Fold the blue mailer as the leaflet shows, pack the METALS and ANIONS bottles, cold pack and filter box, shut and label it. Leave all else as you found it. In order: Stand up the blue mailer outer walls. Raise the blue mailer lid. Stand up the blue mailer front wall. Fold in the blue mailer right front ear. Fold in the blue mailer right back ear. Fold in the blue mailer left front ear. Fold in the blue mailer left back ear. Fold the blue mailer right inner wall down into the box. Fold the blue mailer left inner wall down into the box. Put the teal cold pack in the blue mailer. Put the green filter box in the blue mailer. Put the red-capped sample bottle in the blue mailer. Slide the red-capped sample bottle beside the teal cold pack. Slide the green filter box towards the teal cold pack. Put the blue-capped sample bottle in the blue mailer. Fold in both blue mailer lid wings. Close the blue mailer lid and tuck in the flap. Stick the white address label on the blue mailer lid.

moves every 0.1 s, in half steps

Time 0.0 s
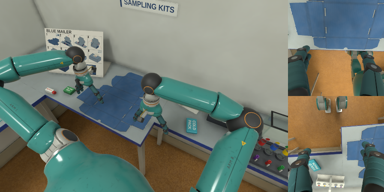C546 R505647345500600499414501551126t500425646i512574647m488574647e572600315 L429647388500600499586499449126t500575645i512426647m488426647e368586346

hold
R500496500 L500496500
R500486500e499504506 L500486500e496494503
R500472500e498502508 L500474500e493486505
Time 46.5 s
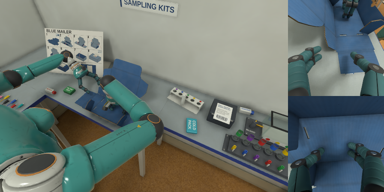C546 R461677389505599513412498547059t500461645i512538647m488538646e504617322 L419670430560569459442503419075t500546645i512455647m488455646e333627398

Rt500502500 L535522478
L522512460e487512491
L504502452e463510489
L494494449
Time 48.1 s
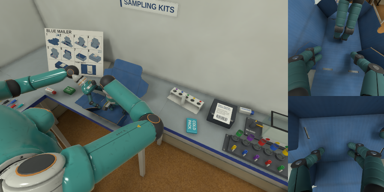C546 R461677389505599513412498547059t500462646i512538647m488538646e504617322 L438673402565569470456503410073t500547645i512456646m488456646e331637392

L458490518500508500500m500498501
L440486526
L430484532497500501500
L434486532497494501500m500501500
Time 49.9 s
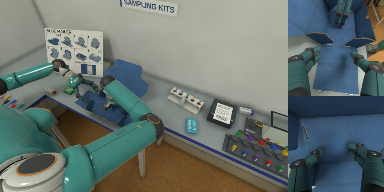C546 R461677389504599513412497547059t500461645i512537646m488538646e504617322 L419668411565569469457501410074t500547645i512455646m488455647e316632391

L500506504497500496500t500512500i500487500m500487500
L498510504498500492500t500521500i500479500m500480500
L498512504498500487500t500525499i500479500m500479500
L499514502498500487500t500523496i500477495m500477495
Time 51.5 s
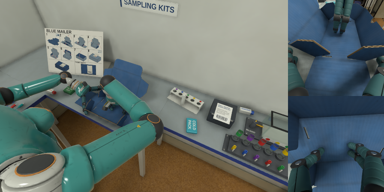C546 R461677389505599513412498547059t500461645i512538646m488538646e503617322 L431676405578553467457506410126t500602626i512397629m488401631e322643384

L515500493
Rt500499501i500511502 L508502498
hold
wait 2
Rt500497500i500513501m500502500 Lt500492507i500510506m500509506
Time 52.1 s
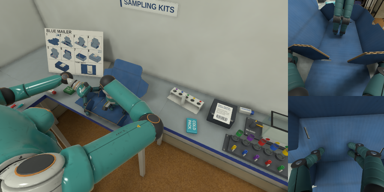C546 R461677389505599513412498547059t500461646i512538647m488538646e503616322 L432676404578553467457506410126t500602626i512397628m488401631e323643384

Rt500496500 Lt500488510i500514508m500513508
Ri500514501 Lt500494505i500499499m500513508
Rt500496500 Lt500503497m500510507
Rt500496500i500515501 Lm500512508
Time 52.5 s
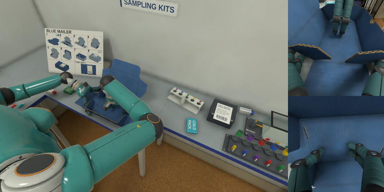C546 R461677389505599513412498547060t500461646i512537646m488539646e503617322 L432676404578553466457506410126t500596631i512403632m488413638e323643384

Ri500516501 Lm500512507
Rt500495500 Lt500502498m500513505
Lm500513502
Ri500517501 Lt500498502i500501501m500502501
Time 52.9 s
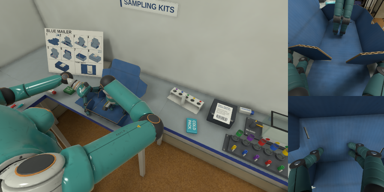C546 R461677389504599513412498547062t500459645i512538646m488539646e504617322 L432676404578553467458506410126t500600627i512398629m488428646e323643384

Lt500494505i500504503m500502502
Rt500497501 Lt500489508i500508506m500506504
Ri500518500 Lt500487508i500510507m500511504
Lt500491506m500512504
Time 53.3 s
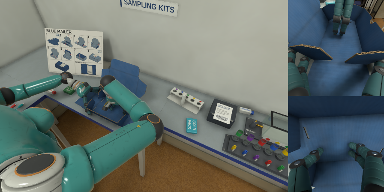C546 R461677389505599513412498547065t500458645i512542647m488539646e503617322 L432676404578553467457506410126t500593633i512405634m488428647e323643384

Lt500492505i500507504m500514504
Rt500502500i500500501m500498500 L503500499499502502500i500506503m500514504
Rt500508499i500491500m500494500 L503500499497504501500t500491505i500508503m500516502
Rt500514498i500485499m500489499 L505500498497504501500
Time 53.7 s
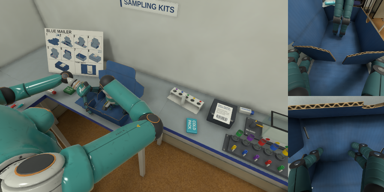C546 R461677389505599513412498547067t500458645i512546646m488539646e503617322 L432676404578553466457505410126t500588636i512412638m488432648e324643385

Rt500516498i500484499m500490499 L506500497497504501500t500494504i500505502m500514502
Rt500511499m500496500 L505498496497504501500m500513502
Rt500502500i500489500m500502500 L505498496496504503500t500494504i500503501m500513502
Rt500497501i500492501m500505501 L506498497496506503500i500503501m500514502
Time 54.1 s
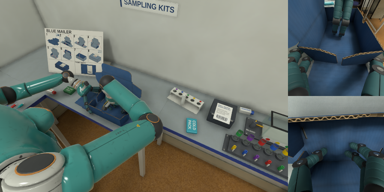C546 R460677389505599514412498547049t500469644i512541645m488530646e503617322 L432675404576553463454504411126t500586638i512419641m488436648e325643385

Rt500495501i500495501m500506500 L506496497495506502500t500493504i500504502m500516502
Rt500495501i500497501 L505496496t500492505i500505503m500518502
Rt500495501m500504500 L505496496496504503500t500491505i500506503m500520501
Rt500495501i500499501 L506494497496506503500t500484508i500511506m500527500
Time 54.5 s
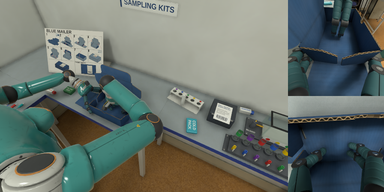C546 R460677389505599514412498547053t500467644i512539645m488535646e503617322 L433675404575553460452502412126t500585639i512423643m488435647e326642386

Rt500495501i500500501m500502500 L505494498495506502500t500484508i500510505m500528500
Rt500495501m500502500 L505494498i500508504m500529501
Lt500484507i500505502m500528502
Rt500495501 L503494499497502501500
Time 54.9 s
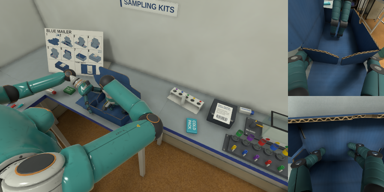C546 R460677389505599513412498547055t500465644i512537645m488538646e503617322 L433675403574553458450501414126t500584640i512431647m488435646e328642387

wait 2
L503496499
Ri500502502 L503496499496502503500
hold
R506518494 Li500505502
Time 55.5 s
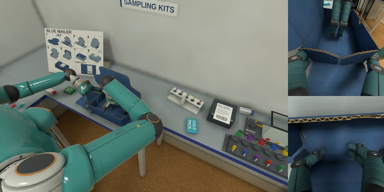C546 R460677389505599514412498547056t500464645i512536645m488538646e503617322 L433675403573553457449500414126t500584641i512431648m488435645e328642387

R506514494
R507500492498502499500
R506478489499502502500 Li500506502
R504452489506506506500t500498501i500502501m500501501e523476487
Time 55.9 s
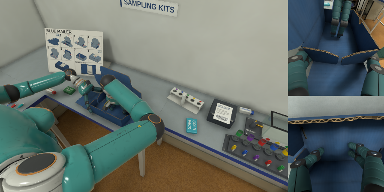C546 R461675388504599513412497548060t500461645i512539647m488538646e505616321 L434674403573552456449500414126t500584640i512432648m488435646e328642387

R500432491515514510500t500499500i500501500 Li500507502m500530502
R493428492523526520500t500499500
R488426493533538527500
R485428507543540526500 Lm500528502
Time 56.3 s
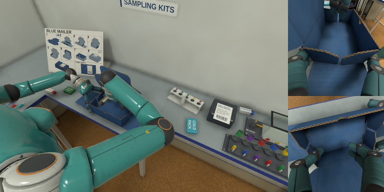C546 R460659387495595531424476561063t500459645i512539647m488539647e512613313 L433674403573553456449499414126t500585640i512433648m488436646e328641388

R482434529548532520500 L500504500500500500500
R485446549549520511500
R493458562544510503500
R507474566530504500500
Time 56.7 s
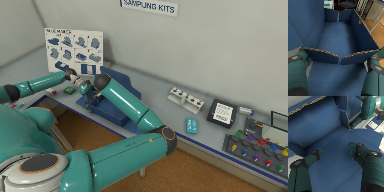C546 R457646397494577563438448559063t500459645i512539647m488539647e513617310 L433674403573553456449499414126t500585640i512433648m488436646e328641388

R521490562513500501500
R527498558504500500500m500501500
R528500552 Li500508503m500529502
R521500537m500502500 Li500511504
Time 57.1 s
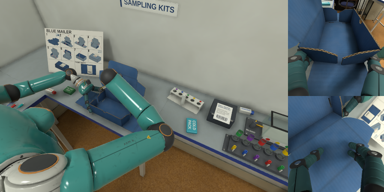C546 R462644410494573568438444555062t500459645i512539647m488538647e511616313 L433674403573553456449498414126t500586640i512429647m488436646e329641388

Rm500503500
R493502487 Li500515504m500527502
R476502457m500501500
R473504433498502504500 Li500512504m500528502
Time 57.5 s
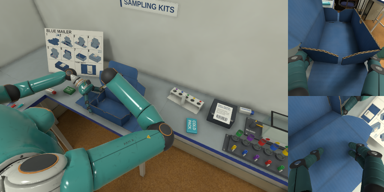C546 R461644409494573568439444555063t500459645i512539647m488540647e511616312 L433674403573553456450498414126t500586640i512431648m488436646e329641388

R484504421492506510500 Li500507503m500529502
R509504416484514521500 Li500504502
R539504416476522535500m500499500 Lm500527501
R561504417470528543500e543488417
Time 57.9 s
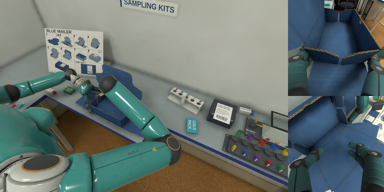C546 R462644390489579561454442567063t500459645i512539647m488540647e517618301 L433674403573553456449499414126t500586640i512433649m488437646e328641387

R570504418469530544500e541480408
R569508419470532547500 L500500500
R566514422471532548500
R559526430477536551500
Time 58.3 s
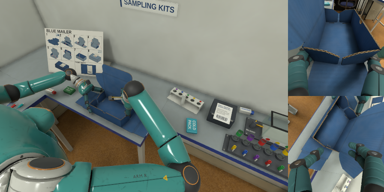C546 R477646372473584547493450586063t500459645i512539647m488540647e524615279 L433674403573553456449499414126t500586640i512433649m488437646e328641387

R551540437485544553500
R543550442487548552500
R540552444489550553500
R539552446492552552500
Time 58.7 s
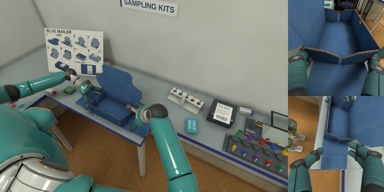C546 R487656358457574551542466584063t500459645i512539647m488540647e523618255 L433674403573553456449499414126t500586640i512433649m488437646e328642387

R534552446495554550500
R530554446499556547500
R524554444504556543500
R518548451504550534500
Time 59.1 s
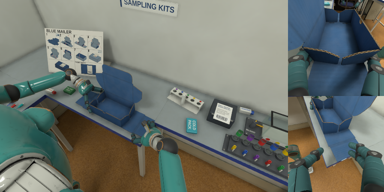C546 R493665349457561567578487562063t500459645i512540647m488540647e513623232 L433674403573553456449499414126t500586640i512433649m488437646e328642387

R514534462503538524500
R509520480501524514500
R504510493
hold
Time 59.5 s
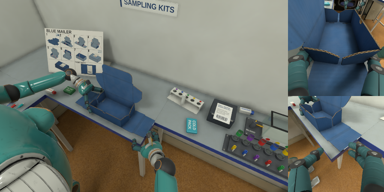C546 R496671342466553578592500540063t500459645i512540647m488540647e507626224 L433674403573553456449499414126t500586639i512433649m488437646e328642387

hold
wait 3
R498498499 L499498497
hold
hold
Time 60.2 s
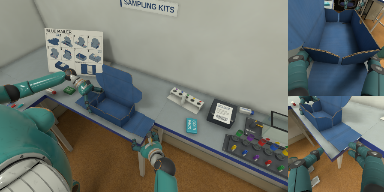C546 R495671342466553578592500540063t500459645i512540647m488540647e507625224 L433674403573553456449499414126t500586640i512433649m488437646e328642387

hold
R503506499t500508500i500492500m500492500 L501496503493500505500
R505512498500502500500t500512500i500488500m500488500 L503490506484500509500
R506516497500504500500t500512500i500488500m500488500 L506484510473500517500
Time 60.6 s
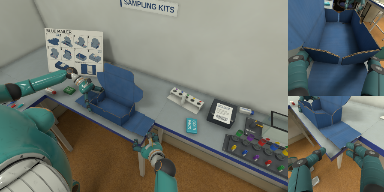C546 R496673342467553578592500539047t500468646i512531647m488532647e506626224 L434673404570552451449489415126t500586639i512433649m488437646e330640389

R508520498500504500500t500502500i500498500m500498500 L509480512463500521500
R505514498t500507499i500494499m500494499 L509480512464500519500
R503506499t500502499i500498499m500498499 L508484511472500519500
R496502503t500508499i500493499m500494499 L503490506483500511500
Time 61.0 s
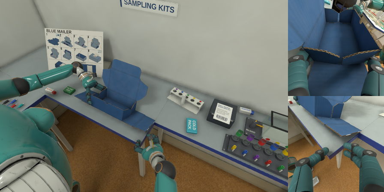C546 R497675341468553578592500538036t500473645i512526646m488527646e505628223 L435668406563549439453462421126t500586640i512433649m488437646e340636394

R488500509t500501500i500498500m500498500 L501496503494500503500
R475500521t500504500i500497500m500497500
R467500527t500498501i500501501m500500501
R469500524 L500502500503500499500
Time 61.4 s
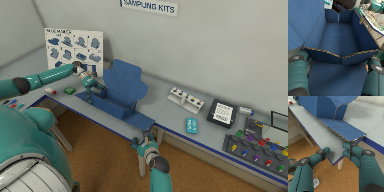C546 R492676345468553578592500538031t500476645i512524646m488524646e506629226 L435668406563548439453460421126t500586639i512433649m488437646e341635394

R476500519 L499504497506500497500
R488500509 L495510493517500489500
L492516489530500482500
R500498500 L492520486536500481500
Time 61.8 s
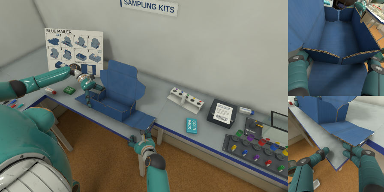C546 R489676348468553578592500538034t500474646i512525647m488525647e507630228 L434671405567551447450479416126t500586639i512432649m488437646e336638392

R499494502 L493522487536500481500
R498480504500496500500 L493520492527500485500i500507502m500526502
R496466507500490500500 L496514495516502491500e480506491
R492456514500486500500i500500499 L499508497509502496500
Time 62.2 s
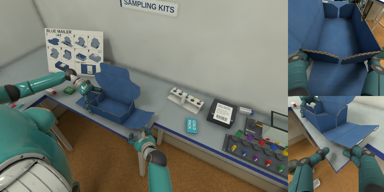C546 R488670349464553577591500543034t500474646i512525647m488525647e508629229 L433675403573552456449499414126t500586639i512431648m488436646e328642388

R487454520499484497500
R481456522496480491500
R480462523493474483500 L501502498
R483470523492466473500i500499500 Li500510503m500527502
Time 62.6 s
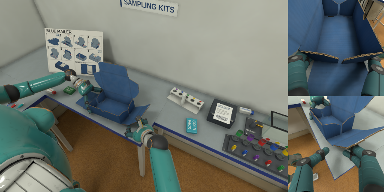C546 R485662353457560568582494557034t500474646i512525646m488525647e515624237 L433675403573552456449500414126t500587639i512430647m488436646e328642387

R489478519492460464500
R501486514496456461500
R509492512501454462500i500500501 Li500508502m500528501
R513496509505454462500
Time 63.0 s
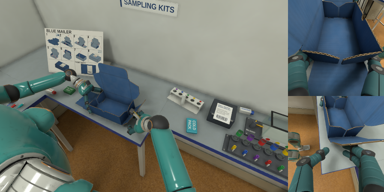C546 R485659355456572554558477578033t500474646i512523646m488525647e522619250 L433675403573552456449500414126t500586639i512432648m488437646e328642387

R514496508505452462500
R514494508505452462500i500502501 Li500506502m500526502
R515494510505452462500i500502501
R514494512505454462500
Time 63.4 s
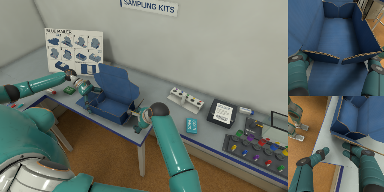C546 R488658357461582541517462591033t500474646i512524647m488525647e525615259 L433675403573552456449500414126t500586639i512433648m488437646e328642387

R511492513505454462500i500502500
R507490515504450463500
R507490517501448464500i500502500
R505490521499448465500
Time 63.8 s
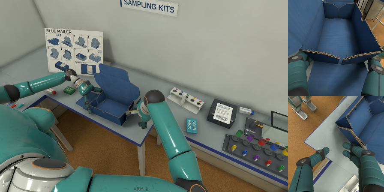C546 R491657360473592530466462586034t500474646i512525647m488525647e526612270 L433675403573553456448500414126t500586639i512433648m488437646e328642388

R502488522498448467500
R499488522499448468500i500501500
R496488523499450468500 Lm500527502
R494488524499452468500
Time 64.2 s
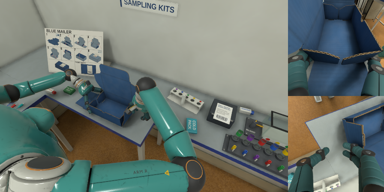C546 R491654365487597521428476565034t500474646i512525647m488525647e526609283 L433675403573553456448500414126t500586639i512433648m488437646e328642388

R489490524497456471500
R480492523498470478500
R474492522498486487500
R470494522
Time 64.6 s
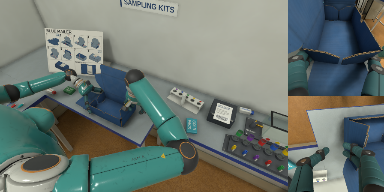C546 R487652370497598518414488550034t500474646i512525647m488525647e524607294 L433675403573553456448500414126t500586639i512434649m488437646e328642388

R468498521
R469504519504500505500
R470508518508500514500i500501500
R472518514515500527500
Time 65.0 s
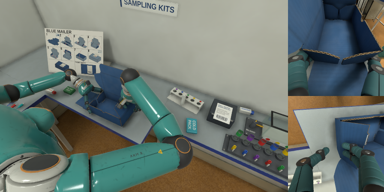C546 R480653374490597522415480549032t500474646i512522646m488525647e521610298 L433675403573553456449500414126t500586639i512434648m488437646e328641388

R475528512520500534500i500503500
R483528507519500531500i500505501
R488520505514500524500i500507501m500501500
R495512502507500513500i500507502
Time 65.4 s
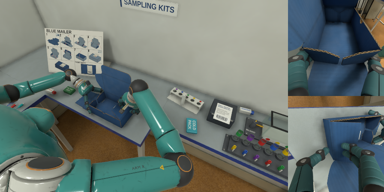C546 R476658376470590533422457545032t500474646i512521645m488525647e522617289 L433675403573553456448500414126t500586639i512434649m488437646e328642388

Ri500508502
Ri500508502
Ri500509502
R497504501500500500500
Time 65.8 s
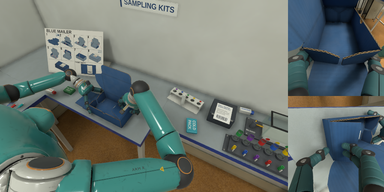C546 R476658376469589534422456545032t500474646i512522645m488525647e522618288 L433675403573553456448500414126t500586639i512434649m488437646e328642388

R496508503501500503500i500509503
R494514503503500504500i500509503
R489522503503500504500i500509503
R486528504501498503500
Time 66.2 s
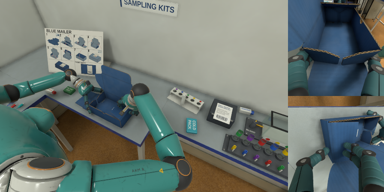C546 R474661377467588535423453544035t500474646i512528648m488525647e521620287 L433675403573553456448500414126t500586639i512434649m488437646e328641388

R486530504493498492500i500505501
R486528504484498480500i500502500
R487528502476498469500i500499500
R489530503470500463500t500501500i500497500
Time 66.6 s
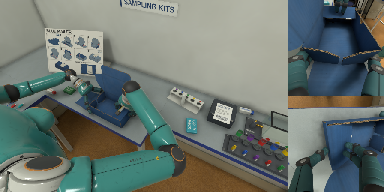C546 R472667377481596523416473547038t500473646i512531648m488526646e518620296 L433675403573553456448500414126t500586639i512434649m488437646e328642387

R492534502468500462500t500504499i500496499m500498500
R495536502470498468500t500507498i500494498m500495499
R497530501478498479500
R500520500488500489500t500507498m500495499
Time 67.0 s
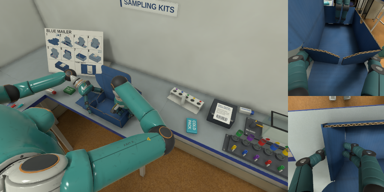C546 R472673377501600505413498549032t500474645i512525646m488523646e512618311 L433675403573553456448500414126t500586639i512434649m488437646e328642387

R500514500t500507498i500497499
Rt500508498i500497499m500496500
Rt500506499m500497500
Ri500499500m500499500
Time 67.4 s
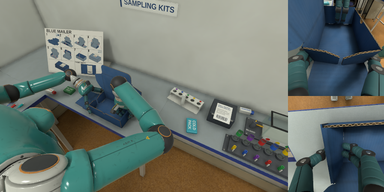C546 R472674377502600503413500549029t500476644i512523645m488521646e511618312 L433675403573553456448500414126t500586639i512434649m488437646e328642388

Rt500504499i500501500
Rt500508498i500498499m500497499
Rt500512497i500495499m500494499
R500502500t500513497i500494499m500493499
R501502498t500513496i500494499m500493498
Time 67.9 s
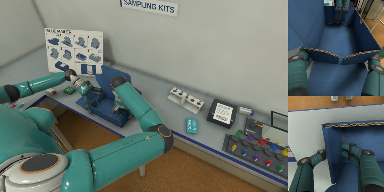C546 R473674377502600503413500549023t500479644i512520645m488519645e511618312 L433675403573553456448500414126t500586639i512434649m488437646e328642388

R501502498499500502500t500514496i500494499m500491498
R501502498t500514496i500494499m500491498
R503500499t500514496i500494499m500491498
R503500499t500514495i500493498m500491497
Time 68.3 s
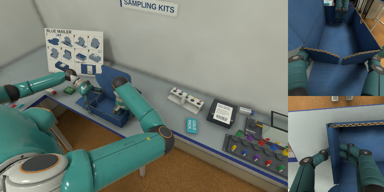C546 R474674376502600502413500549012t500485643i512514644m488514645e511618311 L433675403573553456448500414126t500587639i512434649m488437646e328641388

R501500498t500514495i500493498m500490497
R501498498t500514495i500493498m500490497
R500498500t500514495i500494498m500491497
R500498500t500513495i500494498m500492497
